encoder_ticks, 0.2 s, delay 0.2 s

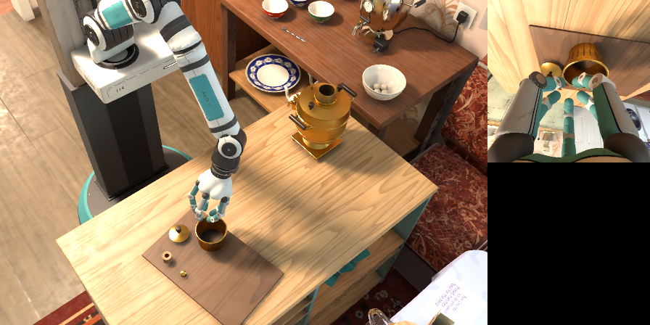R joints -7 43 103 -40 42 73, 591 -47 121, 6 -43 -90, 82 -50 29, 30, tips 0 -23 146, 22 -7 147, 13 18 147, -13 19 147, -22 -7 147. Torso joints 711. Base. Camera 1251 -443 1373, -47 38 -80, 61 79 2
1971,2534,3218,1591,2525,2879,30,0,-23,146,22,-7,147,13,18,147,-13,19,147,-22,-7,147,711,0,0,2048

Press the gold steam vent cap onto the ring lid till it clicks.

2136,2625,3029,1872,2565,2490,30,0,-23,146,22,-7,147,13,18,147,-13,18,147,-21,-7,147,711,0,0,2048
